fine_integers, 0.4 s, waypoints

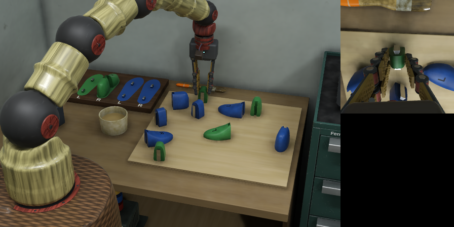R 802 -218 844, 0 1 -100, 7 -100 -1, 29. Base. Camera -886 -600 1822, 81 24 -53, 27 -96 -2
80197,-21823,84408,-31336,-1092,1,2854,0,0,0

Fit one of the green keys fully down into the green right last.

80260,-21738,84595,-31408,-1095,-90,0,1,50,2
